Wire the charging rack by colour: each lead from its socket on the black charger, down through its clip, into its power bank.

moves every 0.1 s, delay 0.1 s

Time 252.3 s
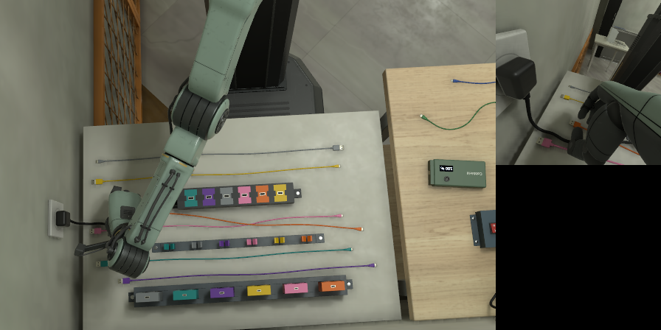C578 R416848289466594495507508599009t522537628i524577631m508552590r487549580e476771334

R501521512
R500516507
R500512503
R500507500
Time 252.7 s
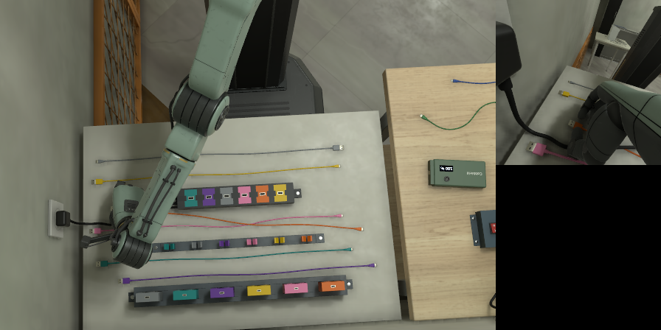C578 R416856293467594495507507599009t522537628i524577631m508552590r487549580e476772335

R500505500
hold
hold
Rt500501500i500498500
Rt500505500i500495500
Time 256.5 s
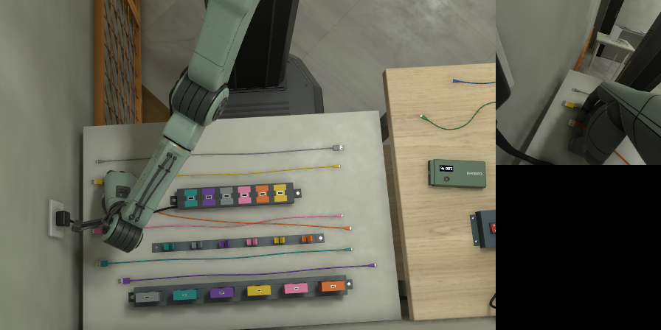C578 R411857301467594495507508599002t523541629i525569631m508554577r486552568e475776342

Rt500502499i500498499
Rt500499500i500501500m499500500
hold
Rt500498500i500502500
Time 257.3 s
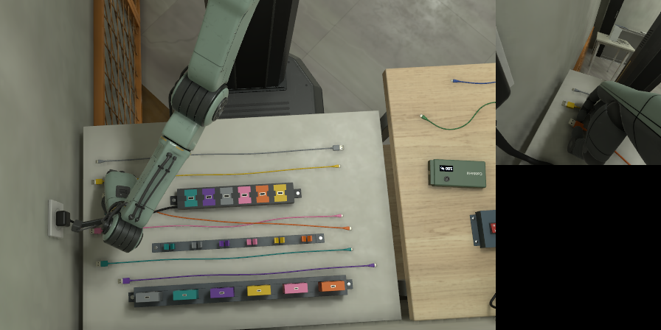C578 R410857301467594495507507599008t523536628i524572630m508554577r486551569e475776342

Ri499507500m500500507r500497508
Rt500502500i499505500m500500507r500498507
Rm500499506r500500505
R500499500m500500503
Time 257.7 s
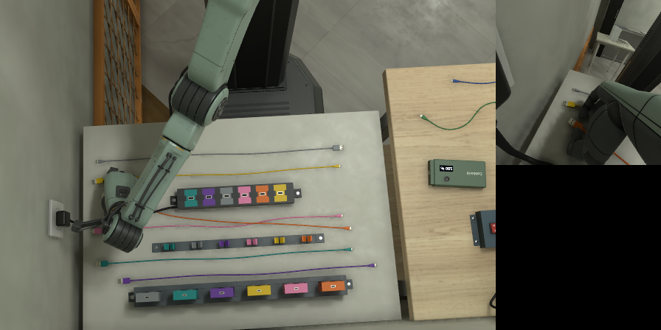C578 R410857301467594495507507599011t522536628i523579630m508553586r486548578e475776342

R501496500500500501500i500500501m500500502
R502494499501500502500i500498500m500500502
R504492497503500503500i501497500
R505491494504500505500
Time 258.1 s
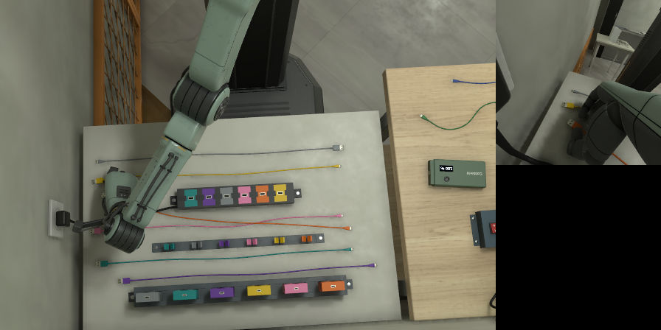C578 R411854301464593497506506600010t522536628i523579630m508553589r486549579e476776342

R504493494505500506500i500498500
R503496495505501505500
R502498497503501503500
hold
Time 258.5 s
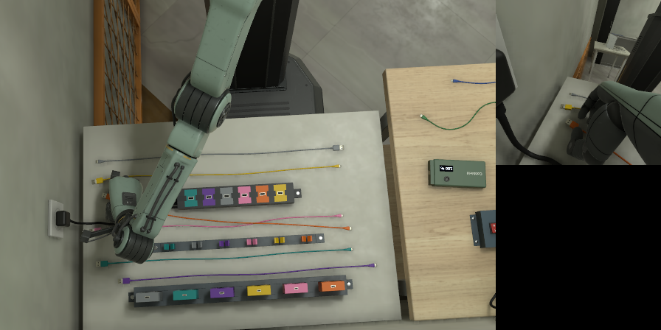C578 R412852299458590504507499600009t522537628i523577630m508553589r486549579e477774337

hold
hold
R499499499
R499500498500499500500
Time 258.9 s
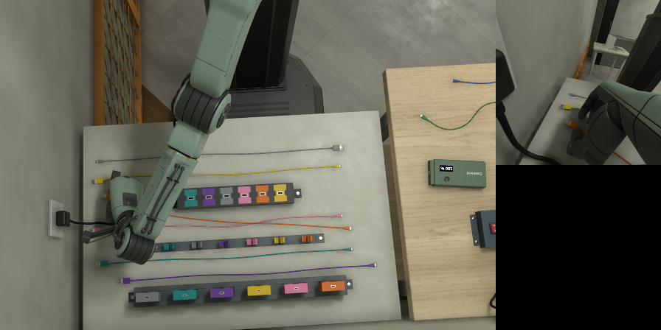C578 R412852299458590503507500600009t522537628i523577630m508553589r486549579e477773337

R499500497
R499500497
hold
hold
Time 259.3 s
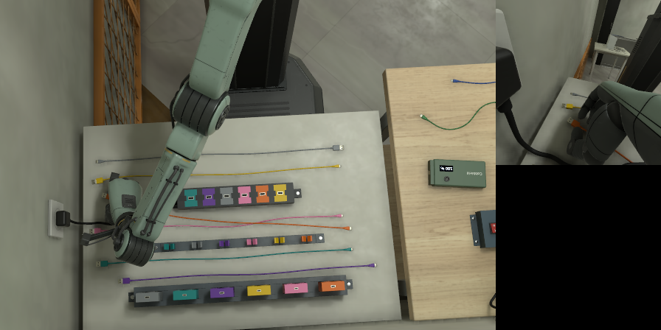C578 R412852298458591503506500600009t522537628i523577630m508553589r486549579e476772336

hold
R499503504
R497506507499499500500
R496508507
R497509506
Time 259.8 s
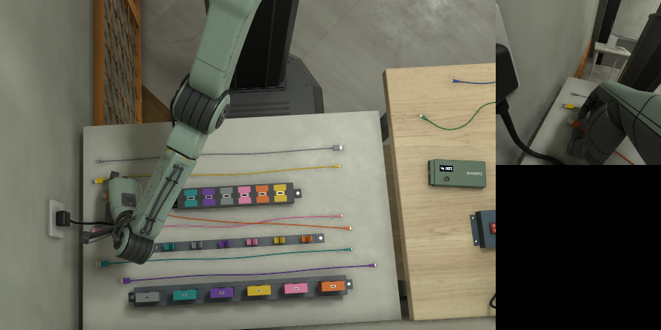C578 R411855300458591502505500600009t522536628i523577630m508553589r486549579e476774338

R499509503
R500508501
R500506500
R500505500
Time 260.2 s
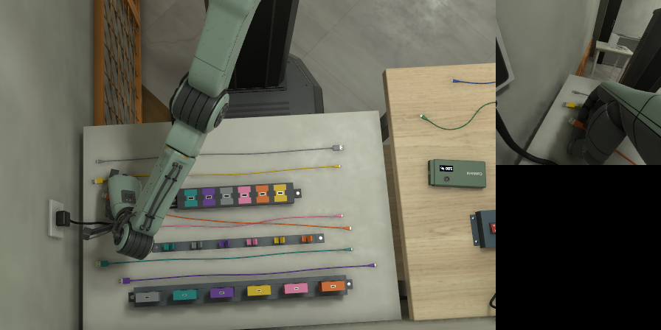C578 R410857301457590502505500600009t523537628i523577630m508553589r486549579e476773337

Rt500501500i500498500
R500505500t500504499i501495499m500500497r500500497
Rt500507498i501492497m500500496
Rt500507498r500500496
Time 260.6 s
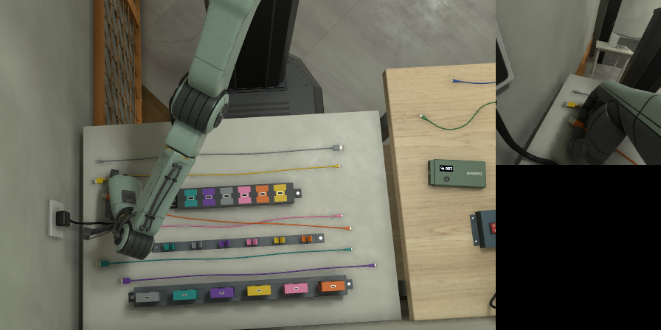C578 R410858301457590502505501600003t523540626i524573628m508553587r486549577e475773337

Rm500500496r500500497
Ri501496499m500500496r500500497
Rt500504499i501495499r500501497
Rt500505499m500500496r500501497
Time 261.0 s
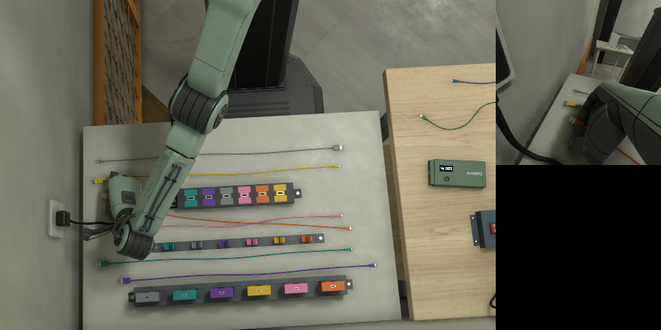C578 R410858301457590501505501600002t523541626i525571628m508553582r486549574e475773337

Rt500506499i501494499m500500496r500501497
hold
Rt500507498m500500497r500501497
hold
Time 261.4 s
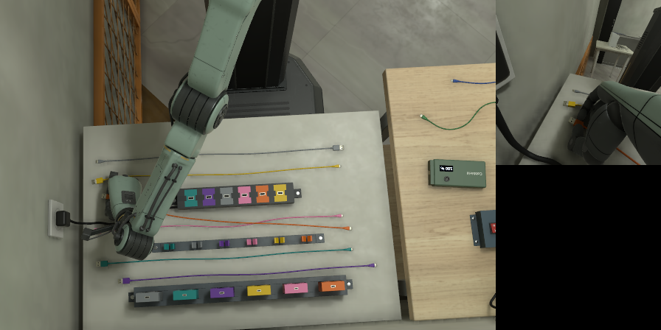C578 R410858301457590502505501600001t523541627i525571629m508553578r486550570e475773337

Ri501493498m500501498r500501498
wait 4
R500503501
hold
hold
hold
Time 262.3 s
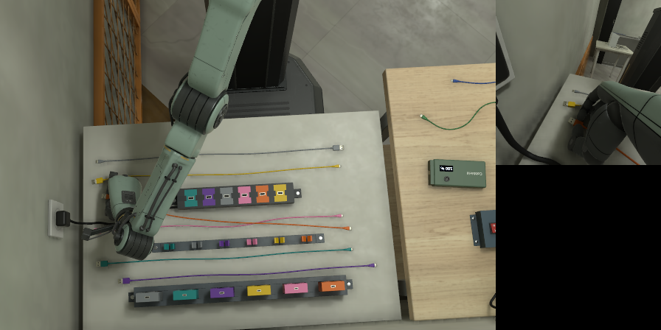C578 R410857301457590502505501600002t523541627i525570630m508554576r486551568e475773337

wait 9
R500502501
hold
hold
hold
hold
hold
hold
R500501501
R500500501
R500497501
R500493501t501506498i500495497r500501499
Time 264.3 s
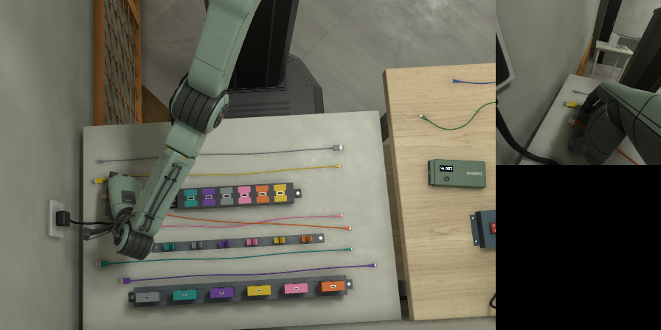C578 R410857301458591502505500600001t523541627i525570630m508554576r486551568e476774338

R500488501498500500500t501504499i500498498
R499484502495501501500t501503500
R498485504491503501500t501503499
R497488506487503502500t501504499i500497499
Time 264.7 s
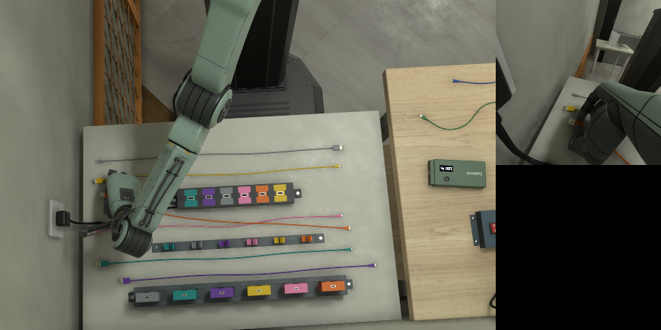C578 R410852301457590497507506600001t523542628i525570629m508554576r486552567e479779345

R497489507486503502500t501505497i501496498
R497488507484504502500t501506497i501495498
R498486506482504503500t501505497i501496498
R498486507481503503500t500506497i500495498
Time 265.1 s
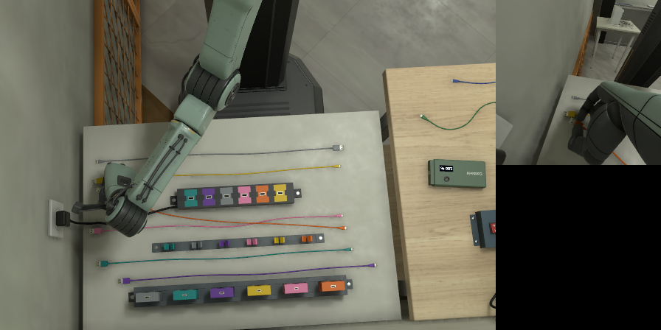C578 R409846303454586479512530595001t524542628i525571629m508554576r486552567e484786358

R499484506479503503500t501507496i501494497
R501480505476503503500
R503476503474502503500t501509496i501492497
R505472499471501503500
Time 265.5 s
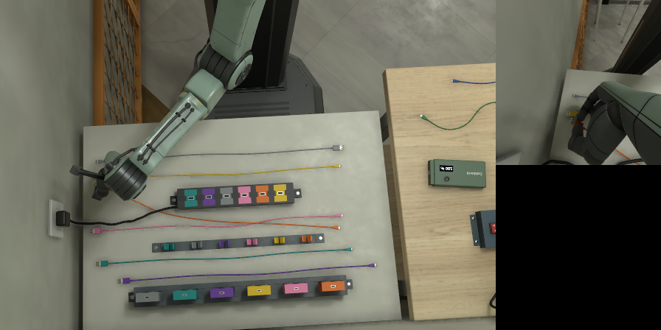C578 R408837305449572454514560578001t523542628i525571630m508554576r486552567e491791374

R506468494468499503500
R508466488467498502500
R509466484467497501500
R508467481468497501500
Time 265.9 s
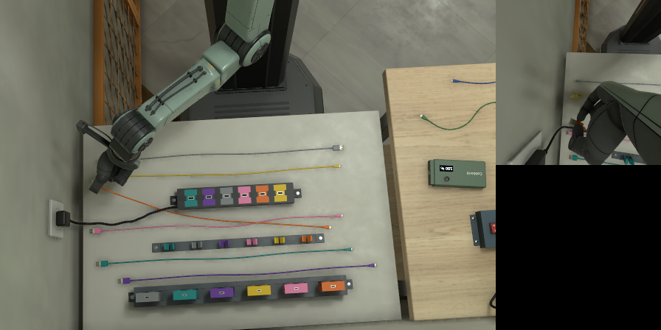C578 R412819299448536423510593536001t523542628i524571631m508554576r486552567e502794387

R507470481470496500500
R505477486477497500500
R503485491485498500500
R501493495492498500500
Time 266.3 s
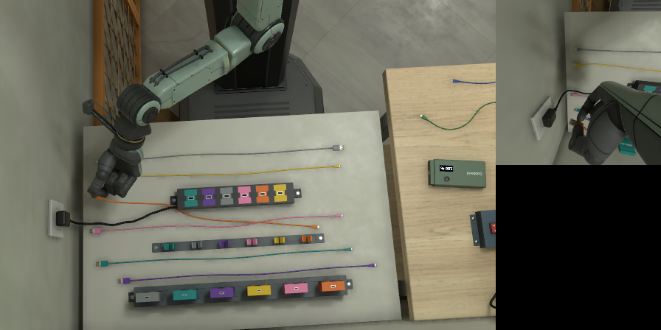C578 R414808292450509414510599504001t523542628i524571631m508554576r486552567e507794392

hold
hold
hold
hold
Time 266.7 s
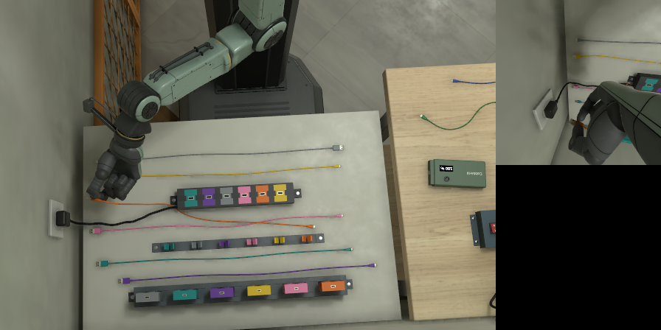C578 R415807291451505413510600500001t523542628i524571631m508554576r486552567e507794393

hold
hold
B499500500
B492500500
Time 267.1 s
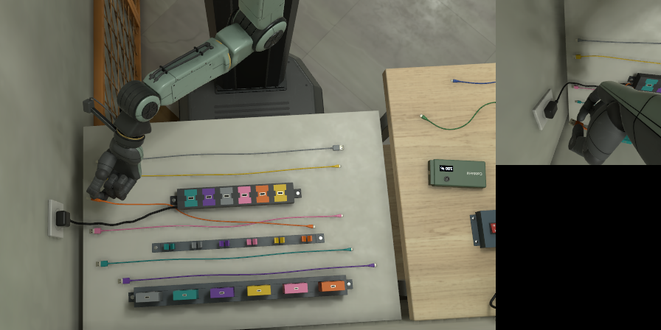C578 R415807291451505413510600500001t523542628i524571631m508554576r486552567e507794393

B479500500
R500499502 B466500501
B457500501
B451500501
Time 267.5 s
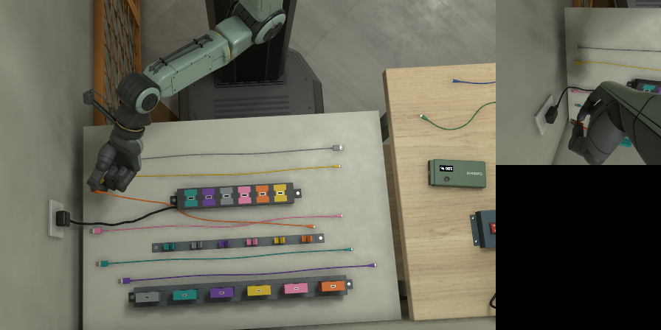C578 R414807301451505413510600500001t523542628i524571631m508554576r486552567e506794406

Rt502505498i501494497 B449500501
Rt502503499i501497498 B452500501
Rr500499501 B459500501
B469500501
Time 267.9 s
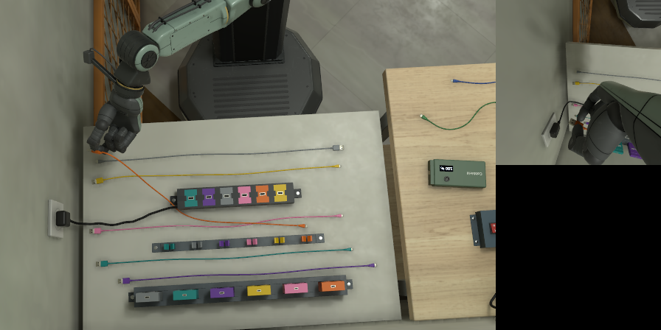C578 R413807326452505413510600500001t524542629i525570630m508554576r486552567e505794427

Rm500500501 B482500501
hold
hold
hold
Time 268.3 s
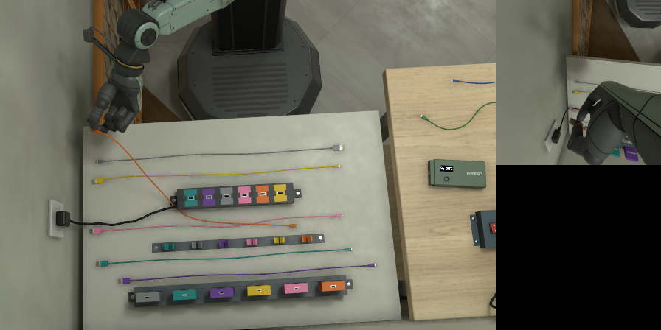C578 R413807330452505412510600500001t524542629i525570630m508554577r486551568e505794432

hold
hold
hold
hold
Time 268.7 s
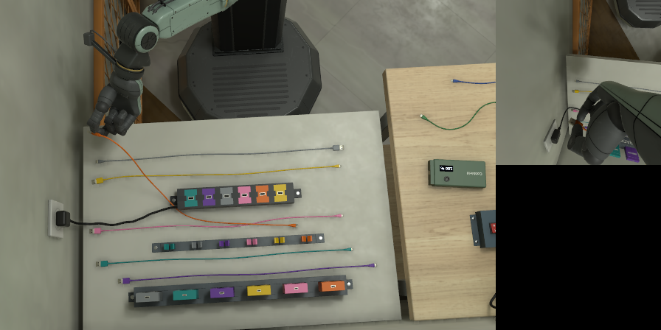C578 R413807330452505412510600500001t524542629i525570630m508554577r486551568e505794432

hold
hold
Rt500504498i500497499
R500504501e500504500
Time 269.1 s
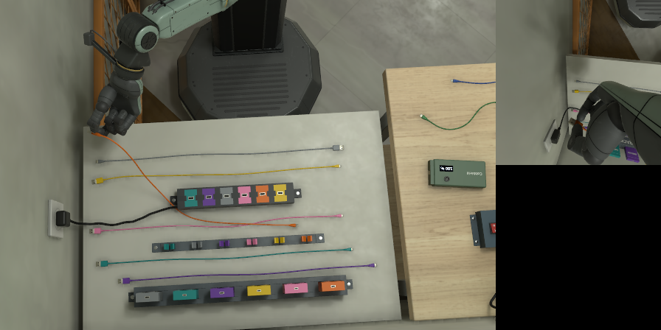C578 R413807330452505412510600500001t524542629i525570630m508554577r486551568e505794432

R500512500e500512500
R500520500e500519500
R500524500e501521501
R500525500e501521501
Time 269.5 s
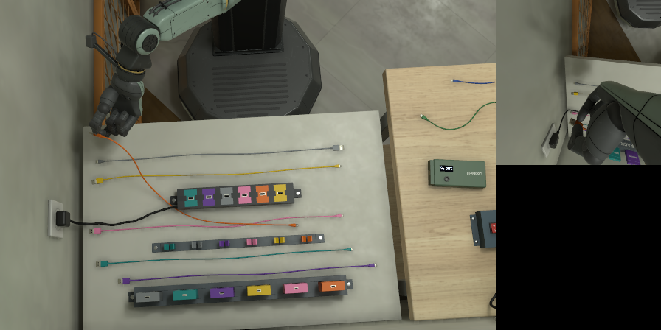C578 R413814330452505412510600500001t524542629i524570630m508554577r486551568e505801432

R500521500e500520500
R500515500e499520499
R500507500e499514499
hold
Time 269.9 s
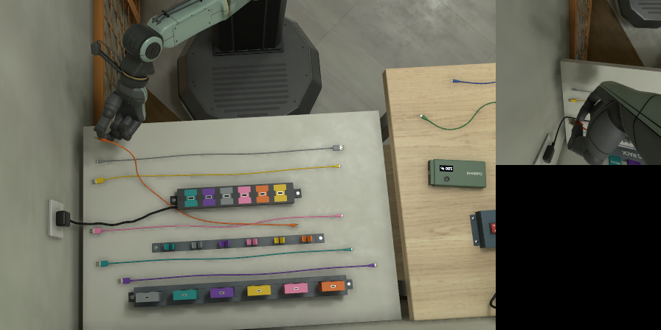C578 R413822330452505412510600500001t524542629i524570630m508554577r486551568e505809432

hold
hold
hold
hold
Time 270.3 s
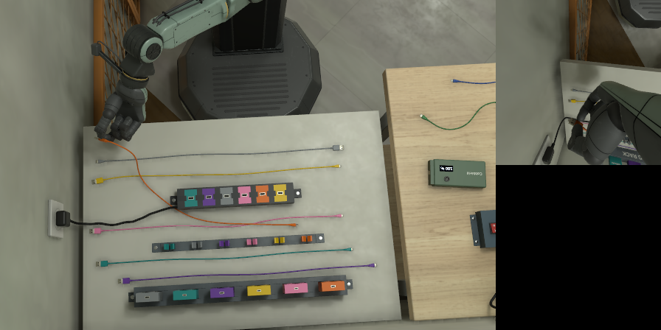C578 R413822330452505412510600500001t524542629i524570630m508554577r486551568e505809431

hold
hold
hold
hold
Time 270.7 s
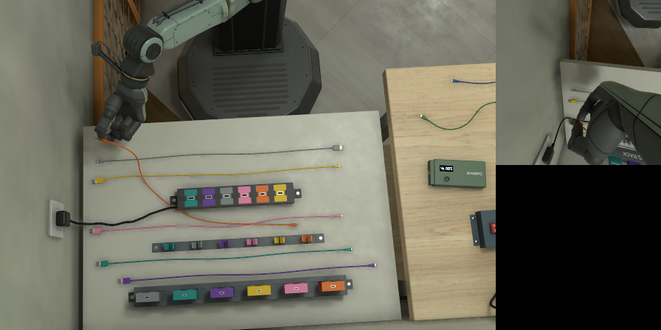C578 R413822330452505412510600500001t524542629i524570630m508554577r486551568e505809432

hold
hold
hold
hold
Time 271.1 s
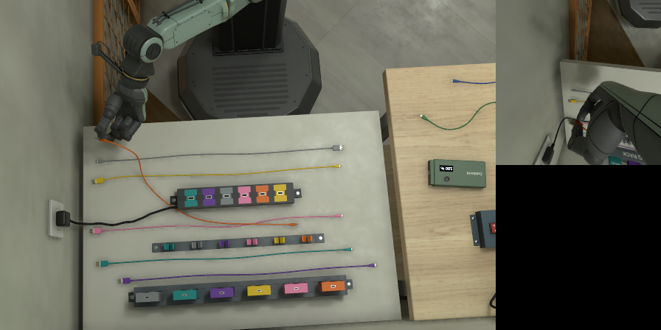C578 R413822330452505412510600500001t524542629i524570630m508554577r486551568e505809432

hold
hold
hold
hold
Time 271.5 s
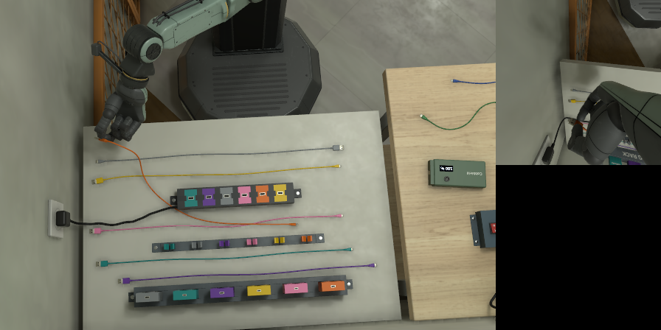C578 R413822330452505412510600500001t524542629i524570630m508554577r486551568e505809432

hold
hold
hold
hold
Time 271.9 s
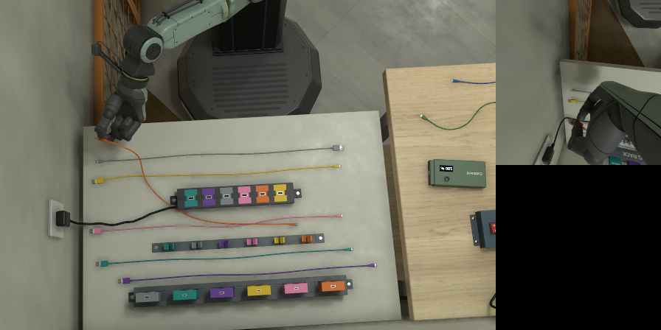C578 R413822330452505412510600500001t524542629i524570630m508554577r486551568e505809432

hold
hold
hold
hold
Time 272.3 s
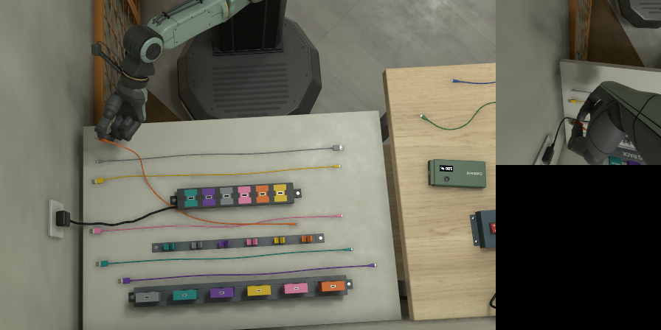C578 R413822330452505412510600500001t524542629i524570630m508554577r486551568e505809432

hold
hold
hold
hold
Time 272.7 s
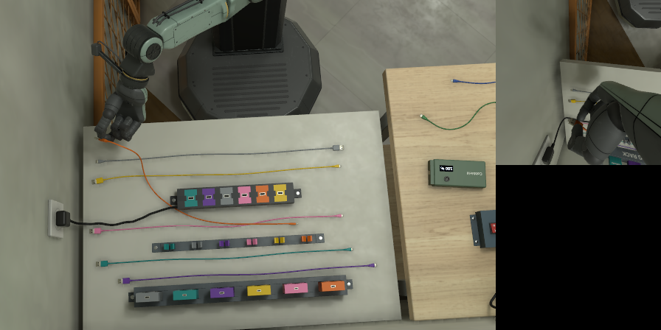C578 R413822330452505412510600500001t524542629i524570630m508554577r486551568e505809432

hold
hold
hold
hold
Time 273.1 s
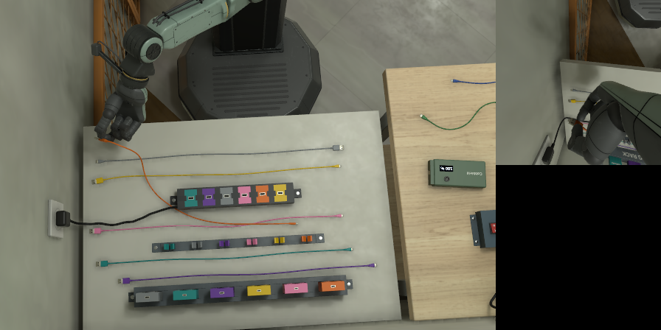C578 R413822330452505412510600500001t524542629i524570630m508554577r486551568e505809432

hold
hold
hold
hold
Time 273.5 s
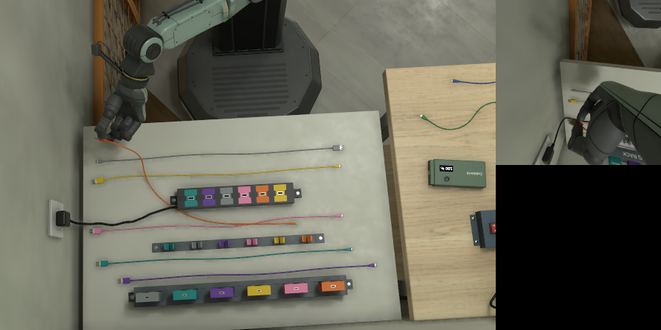C578 R413822330452505412510600500001t524542629i524570630m508554577r486551568e505809432

R500494498495499500500
R500488497489499501500
R500481497483498502500
R499475497478496504500t500505498i501496499
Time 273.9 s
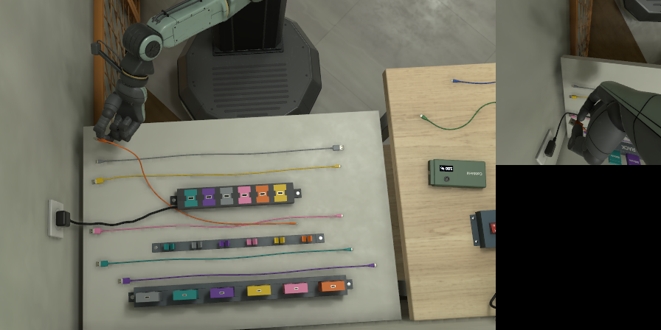C578 R413816328454491412508599485001t524542629i524570630m508554577r486551568e507809433

R498472500477495507500
R498470503480495510500t500506497i501495498m500500499
R498469505483495513500t500506497i501494497
R500468508485495516500t500507496i501493496
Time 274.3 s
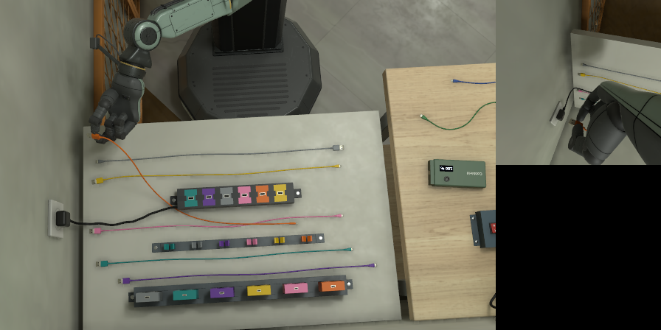C578 R412803329462462416499591459001t523542628i525571631m508554576r486551568e510809435

R502467510488495520500t501508496i501492496
R504464512489495524500t501509495i501491495
R507461513491496527500t502509496r500500499
R509457514492497530500
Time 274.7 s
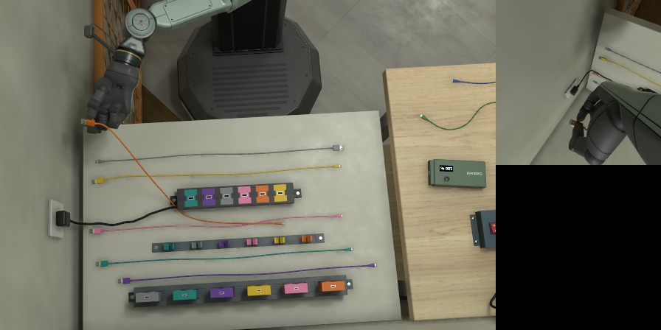C578 R415785335488437423472576442001t522542628i524571631m508554576r486551568e511809434

R509452515492499532500
R506448516490502533500
R504445515488506533500
R503444513486509531500
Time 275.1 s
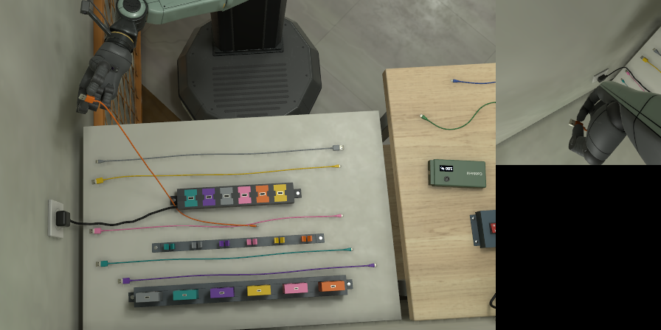C578 R419765341516430430442550436001t522542629i524570631m508554576r486551567e508809432

R503445511484510530500
R505449510484511529500
R508453509485512528500
R510457508486511527500
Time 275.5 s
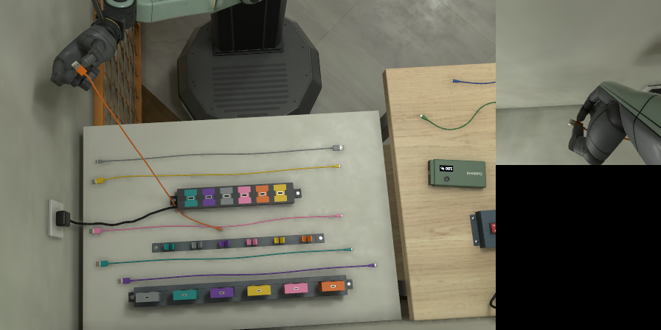C578 R423739347542430442418498443001t523542629i524570631m508554576r486551567e500809429

R510465507488509523500
R509476505491507516500
R506487503495504509500
R503495501
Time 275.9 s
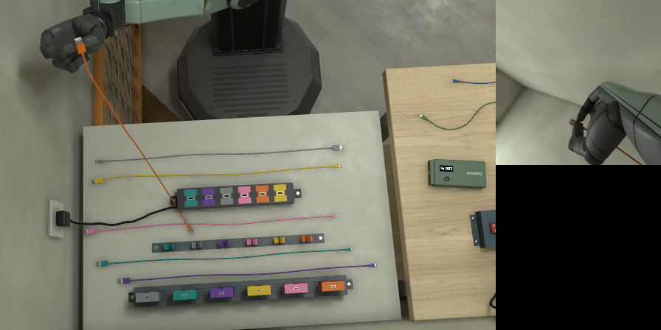C578 R427728350553435446416469454001t523542629i524570631m508554576r486551567e495809426

hold
hold
hold
hold
